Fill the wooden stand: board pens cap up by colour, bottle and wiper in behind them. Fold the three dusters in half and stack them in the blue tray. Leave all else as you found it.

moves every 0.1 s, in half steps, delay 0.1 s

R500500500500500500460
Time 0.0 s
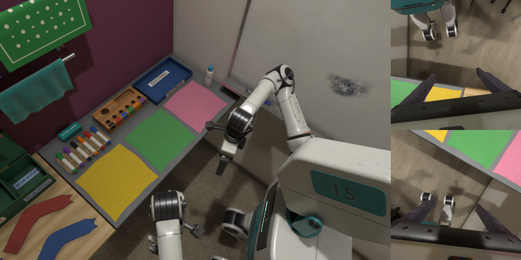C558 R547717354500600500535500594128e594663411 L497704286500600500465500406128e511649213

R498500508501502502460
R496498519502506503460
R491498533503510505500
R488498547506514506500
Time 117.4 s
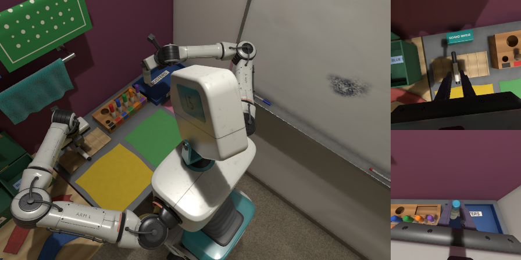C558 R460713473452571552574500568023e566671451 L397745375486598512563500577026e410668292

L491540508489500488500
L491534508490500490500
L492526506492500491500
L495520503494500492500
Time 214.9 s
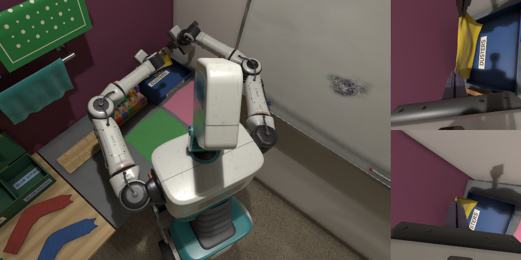C558 R484724519456573552565566462003e574682439 L453724481464570562572563470002e436676376

R493494507502500503500 L493494507503498501500
hold
L498500501501500502500
R500500500
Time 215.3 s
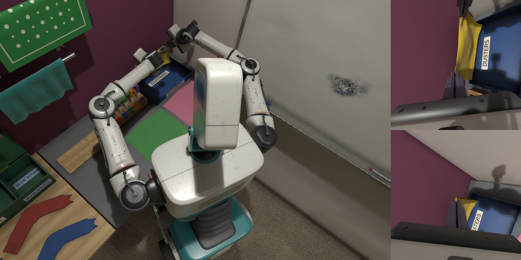C558 R483723520455572553564567463003e573682439 L452723482463569562572564472002e437676376

L500500500
hold
hold
hold
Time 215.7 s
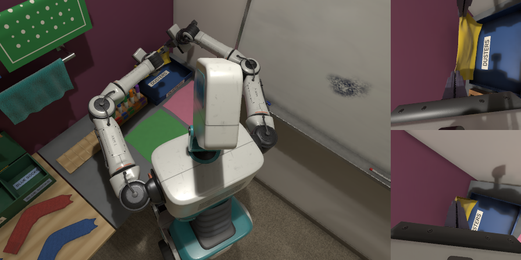C558 R483723520455572553564567463003e573682439 L452723482463569563572564472002e437676376

hold
hold
hold
hold
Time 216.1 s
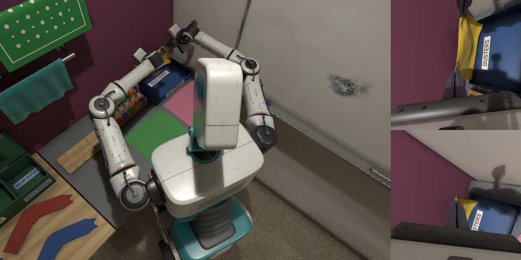C558 R483723520455572553564567463003e573682439 L452723482463569563572564472002e437676376

hold
hold
hold
R498502504 L498502501
R496506505 L494506502499500503500
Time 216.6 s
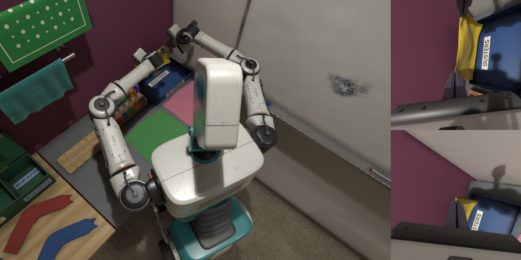C558 R483723520455572553564567463003e573682439 L452723482463569563572564472002e437676376

R493512504 L493512504
R493516504 L495514503
R500518500 L502516499
R507518493499500498500 L507518493499500498500
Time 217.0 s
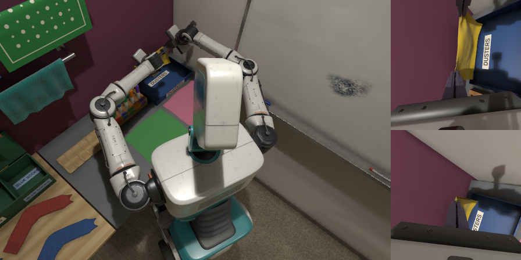C558 R482725521455572553564567463003e571683439 L451725483462569562571565472002e437677376

R517516489498500497500 L514518488498502497500
R519514485494500494500 L519516485495502496500
R520512484492500496500 L520514484494502494500
R520512484494502494500 L520512484493502493500
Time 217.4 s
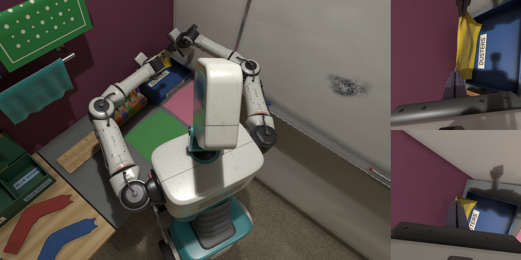C558 R484729519457574552565565461003e574684439 L453729481464570561572563470002e436678376

R520514484493502493500 L520512484491504494500
R519514485493502493500 L520514484492504496500
R519514485491500494500 L519516485492502496500
R519516485491500494500 L517516486491502494500
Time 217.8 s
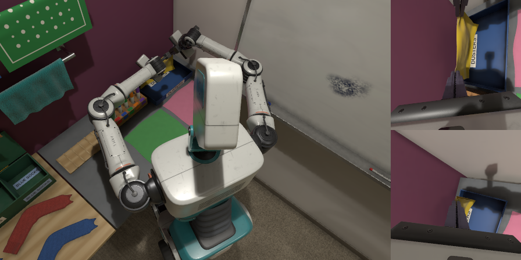C558 R489732515461578548568560457003e576684439 L458732477469575558574558465002e436678376

R515514487494502494500 L515514487494504494500
R514514488494502494500 L514512488495502496500e499496498
R510510490495500496500 L512512489495502496500
R512510492495500496500 L510508493495502496500
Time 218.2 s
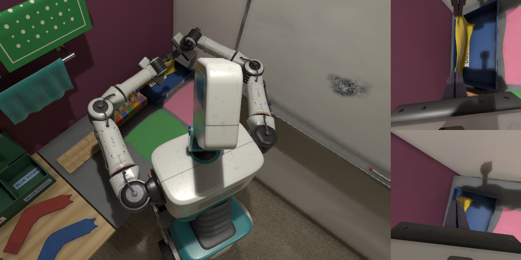C558 R492735512465583544570555454003e577684439 L461735474473579555575553460002e436679376

R508508494 L507508496
R505504497499502498500 L505504497497500499500
L503502498
hold
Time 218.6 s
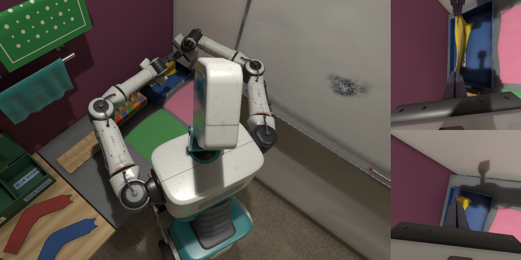C558 R494737511467584542571552452003e578684439 L463737473475581553576550458002e436679376

hold
hold
hold
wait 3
R497494499501498502500 L498494501
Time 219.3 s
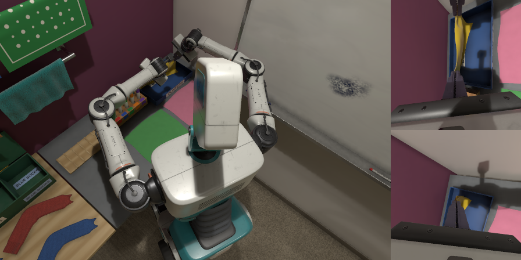C558 R494737511467584542570552452003e578684439 L463737473475581552576550458002e436679376

R496488501 L497488502501500502500
R495480503504500502500 L495480503505500504500
R492472506506500506500 L493474504506498506500
R491466508507498507500 L491466508506496506500
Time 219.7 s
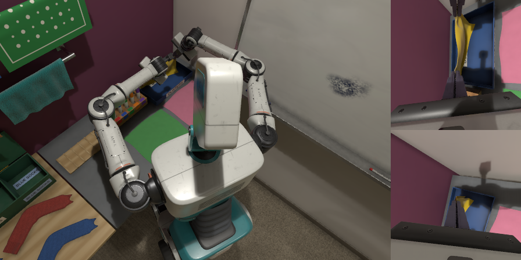C558 R493733512465583544570554454003e578683439 L462733473473580554575553460002e436678376

R490462510507498507500 L490460510507496507500
R488460508507498507500 L490458510507498507500
R487458509508498509500 L488460511507498507500
R485462513508498509500 L485464513508496509500
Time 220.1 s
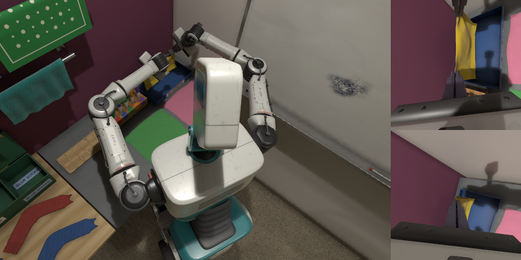C558 R491725513460578548567561458003e580681439 L460725475468575557573558464002e437674376

R482470517508498509500 L480470513510494510500
R475478520510496510500 L476478518510494510500
R468486524511496512500 L472484523510494510500
R466490528511496512500 L471488525510494510500
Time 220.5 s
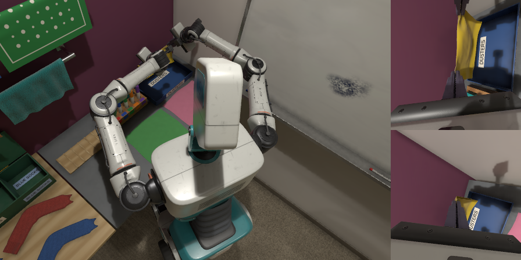C558 R486718517453571552563568464003e579681439 L455719479460569561570566471002e439672376

R466490528509496513500 L468490524509492513500
R466490528509496513500 L469490526509492513500
R469496526511496512500 L472494523510494510500
R473502521510496510500 L476504518508496509500
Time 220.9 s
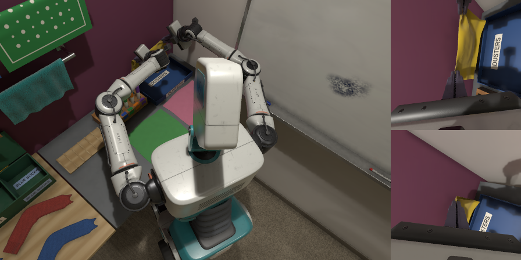C558 R478717524445563555558576470003e574683439 L448716485451560563565574480002e443672378

R480512516506498508500 L483514514506496508500
R488526511503498505500 L490526510
R496536505 L496534505
R498536501 L498538501
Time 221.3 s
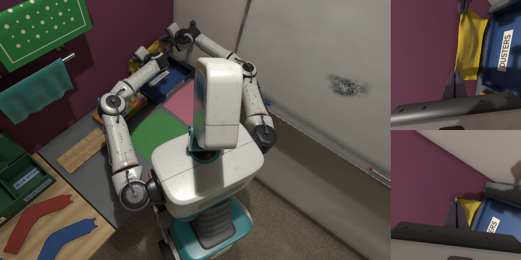C558 R475721527441558556554580475003e571687439 L445721487447556563562577484002e445675379

R500534500 L500534500
R500530500 L500528500
R500522500 L500524500
R500516500 L500516500
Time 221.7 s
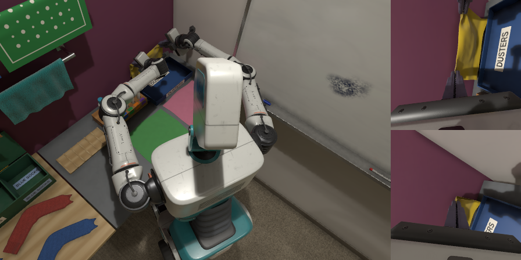C558 R474728527441558556554580475003e571691439 L445728488447556563562577484002e444679380

R502512499 L500512500
R502506499
R500502500
hold
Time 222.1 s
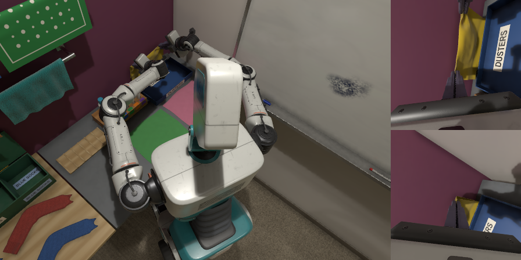C558 R475730527441558556554580475003e571692439 L445730488447556563562577484002e444680380

hold
hold
hold
hold
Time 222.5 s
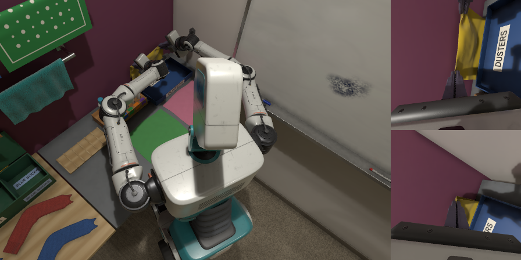C558 R475730527441558556554580475003e571692439 L445730488447556563562577484002e444680380

R497498499
hold
hold
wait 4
R506504498499500498500 L502504496502500499500
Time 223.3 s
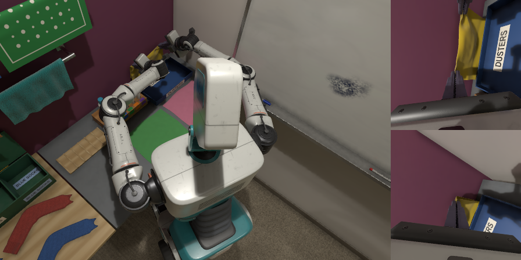C558 R474730527441558556554580475003e571692439 L445730488447556563562577484002e444680380

R509508496498500497500 L507508493501500497500
R513512491497502495500 L510512490498500497500
R515516487497502495500 L514516488495502496500
R520518484494502494500 L519520485494504494500
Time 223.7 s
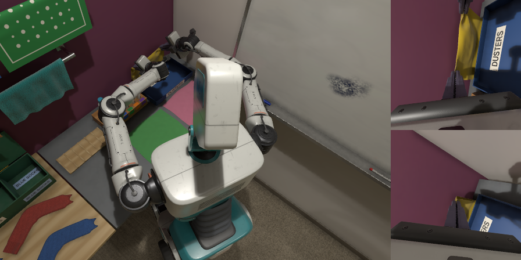C558 R476732525443561555556578473003e572692440 L447732486448558563563575483002e443681380

R526524482493502493500 L522522483493504493500
R525524480493502493500 L524524482492504491500
R525526480492504491500 L524524482493504493500
R525524480492504491500 L524526482493504493500
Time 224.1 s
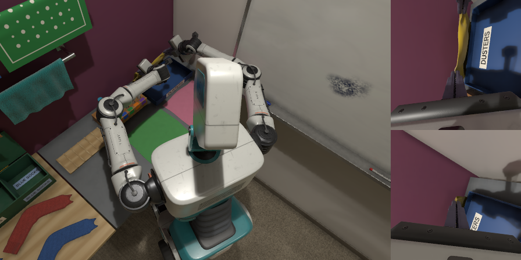C558 R482737521447566553560574468003e577692440 L452737482454564561567571477002e442681379

R525524480492502491500 L522524483492504491500
R524526479490502492500e512492499 L522524483489506491500e494502499
R524526479489504491500 L524526482489506491500
R525524480488504489500 L524526482489506491500
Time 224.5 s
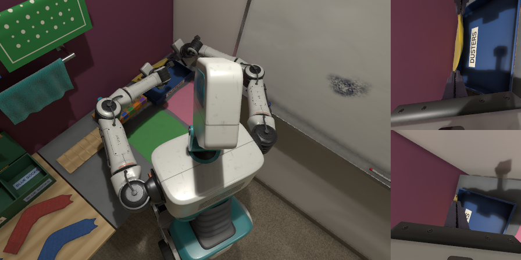C558 R487742517453573550563567462003e580691440 L457742478460571558570565470002e440682379

R525524480488502489500 L524526482489506491500
R525524480488502489500 L524524482489506491500
R524522479488504489500 L522522483488504489500
R523520480488502489500 L521520481488504489500
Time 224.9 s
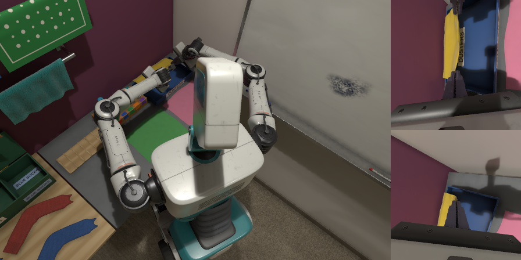C558 R493748512460581544567558454003e582690440 L462748474468578554573557461002e439684378

R524520482486502490500 L523518480488506489500
R524518482485502488500 L524518482486506490500
R522516483487502487500 L522518483485504488500
R522514483487502487500 L522514483485504488500
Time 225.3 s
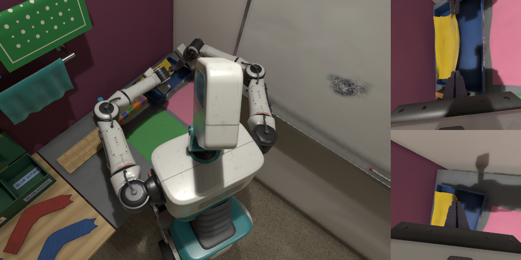C558 R498751508467587537570549448003e581690440 L466751470475584548575548454002e438685378

R521514481485502488500 L522512483488504489500
R519510485488502489500 L520510484489504491500
R515508487490500490500 L515508487490502490500
R514506488492500491500 L513506491492502491500
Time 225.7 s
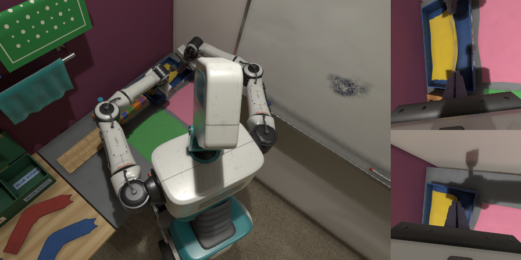C558 R503754504476593527574536443003e579689440 L471754466485591539577536447002e439687379

R510506490493500493500 L510506490493502493500
R508504494494502494500 L510504493495502496500
R507502496 L504502495496502498500
R503500498499500498500
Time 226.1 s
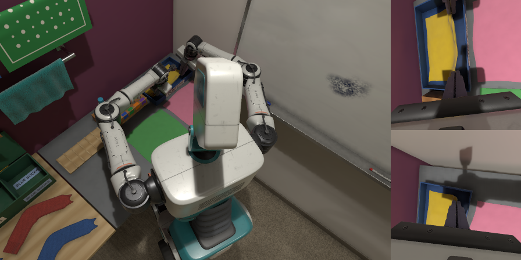C558 R505755502480595523575529441003e576689440 L474756464489593535578530445002e439688379

L500500500
hold
hold
R497502502 L498500501499500498500
R493502504 L495500503
